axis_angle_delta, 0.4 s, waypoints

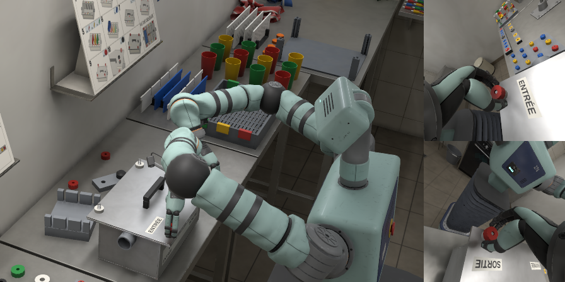R 434 -116 161, 0 1 -100, -90 43 1, 34, tips 13 16 105, 20 62 105, 5 62 105. L 436 114 162, 0 0 -100, 38 -93 0, 34, tips 13 -16 104, 20 -63 105, 5 -63 106. Base. Camera -36 1379 1256, 25 -81 -53, -93 -36 11

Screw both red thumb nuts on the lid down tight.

right position: 0.0 0.0 0.1; rotation: 0.00 -0.01 1.00 47.7; gripper: 3.4; thumb: 0.0 0.0 0.0; index: 0.0 0.0 0.0; middle: 0.0 -0.1 0.0
left position: -0.1 0.2 0.0; rotation: 0.00 0.00 1.00 45.8; gripper: 3.4; thumb: 0.1 0.0 0.0; index: 0.1 0.0 0.0; middle: 0.0 0.0 0.0
base: 0.0 0.0 0.0
